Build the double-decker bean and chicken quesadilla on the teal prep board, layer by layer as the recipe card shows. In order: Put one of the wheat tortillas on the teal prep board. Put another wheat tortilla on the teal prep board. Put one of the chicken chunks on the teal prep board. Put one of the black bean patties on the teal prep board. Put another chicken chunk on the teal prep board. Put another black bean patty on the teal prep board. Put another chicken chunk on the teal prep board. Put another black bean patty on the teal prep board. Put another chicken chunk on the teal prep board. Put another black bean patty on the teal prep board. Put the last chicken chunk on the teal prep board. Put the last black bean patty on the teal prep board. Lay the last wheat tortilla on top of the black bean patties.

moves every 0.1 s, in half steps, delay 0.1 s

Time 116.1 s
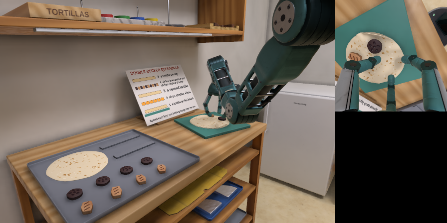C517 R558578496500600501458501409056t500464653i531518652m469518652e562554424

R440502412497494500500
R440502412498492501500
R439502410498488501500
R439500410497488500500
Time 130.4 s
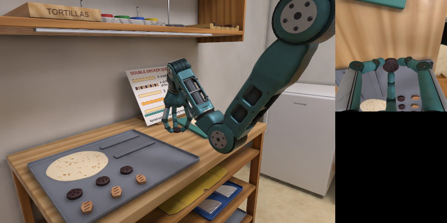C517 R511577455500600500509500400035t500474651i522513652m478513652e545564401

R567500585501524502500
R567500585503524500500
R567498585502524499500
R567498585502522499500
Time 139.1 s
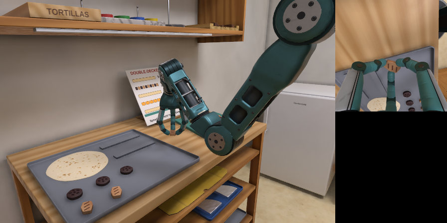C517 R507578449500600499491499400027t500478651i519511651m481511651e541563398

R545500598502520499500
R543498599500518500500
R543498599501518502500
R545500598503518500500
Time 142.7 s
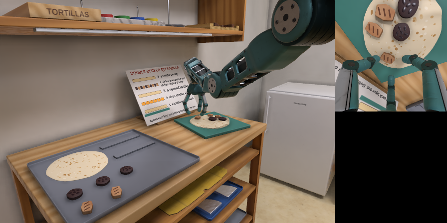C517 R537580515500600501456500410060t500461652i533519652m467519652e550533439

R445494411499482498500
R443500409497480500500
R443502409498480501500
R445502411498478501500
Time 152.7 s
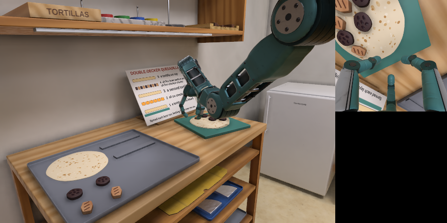C517 R530578494500600501447501415054t500465652i531518652m469518652e546549424

R449502407498488501500
R449502407498486501500
R449502407497484500500
R448500406499480498500
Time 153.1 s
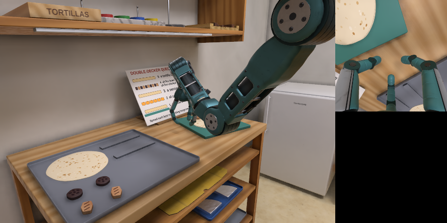C517 R519578474499600501456501410054t500465652i531518652m469518652e543557412

R448500406499474498500
R449502407497472500500
R450502409497470500500
R450500409498470501500
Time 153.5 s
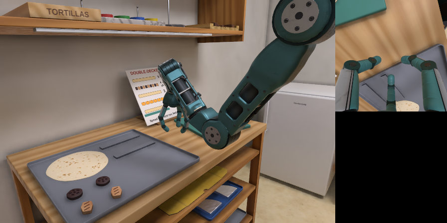C517 R508578453500600501472501404054t500465652i531518652m469518652e540562400

R449500407498470501500
R449500407498468501500
R449500410499464498500
R449500410499464498500
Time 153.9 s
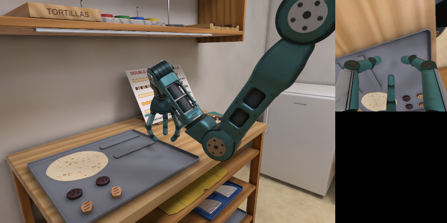C517 R496578433500600501496501400054t500465652i531518652m469518652e538565389

R449502407498464501500
R450500409498466501500
R450500409498468501500
R448500408498476501500
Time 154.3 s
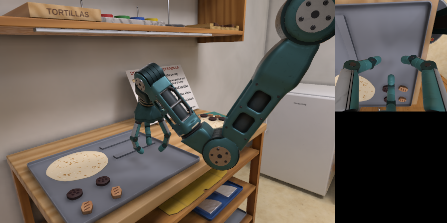C517 R485578412500600501523501403054t500465652i531518652m469518652e535565380

R448500408498484501500
R450500409497488500500
R450500409497488500500
R457514419500494500500
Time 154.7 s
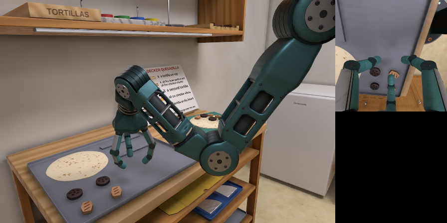C517 R474578392500600500537500407054t500465652i531518652m469518652e530564372

R465530436500502500500
R478540461498510501500
R490538485500516503500
R499528498498512501500
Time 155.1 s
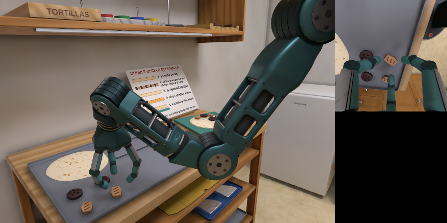C517 R466584378501600500537500407054t500465652i531518652m469518652e527562366

R501514502
hold
R500500500
hold
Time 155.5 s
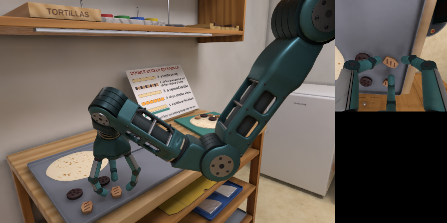C517 R466588378500600500532500405054t500465652i531518652m469518652e528563365

hold
R500514500t500503500i497498500m503498500
R500528503500498500500t500509500i492495500m508495500
R500522503t500511500i490494500m510494500
R498508501t500511500i490494500m510494500
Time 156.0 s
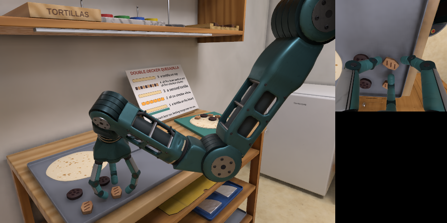C517 R465591378500600500533500405047t500469652i528516652m472516652e530563366

R500504500t500501500i497499499m503498499
Rt500504498i494496497m507496497
Rt500507497i490494495m510494495
hold
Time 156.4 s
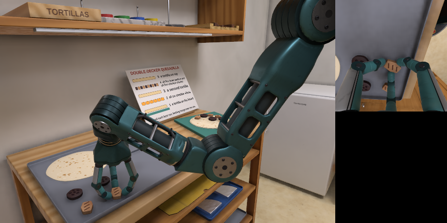C517 R465592378500600500533500406030t500476652i520512651m480512652e530564366

hold
hold
R501476502500494500500m509495496
R503452503500488500500
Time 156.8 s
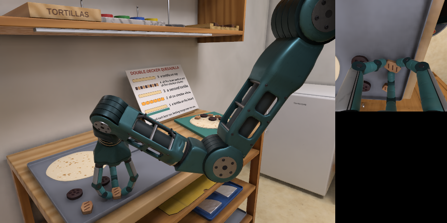C517 R465592378500600500533500406028t500478651i519511651m481511651e530564366

R512436518500486500500
R525434539500484500500
R539456563500492500500
R553484583500502500500
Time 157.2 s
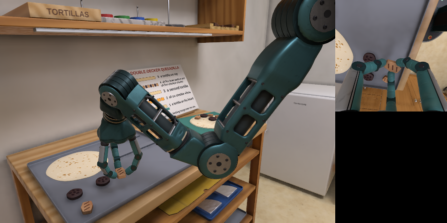C517 R469578384499600500543500410028t500478651i519511651m481511651e528562368

R558498592500506500500
R557500591502508499500
R557500591502516499500
R557500591502524499500
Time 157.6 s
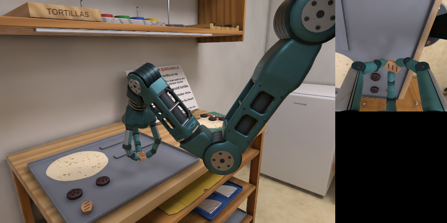C517 R482577404500600500538500407028t500478651i519511651m481511651e534565376

R558500589500528500500
R558500589500530500500
R557500591502530499500
R557500591502528499500
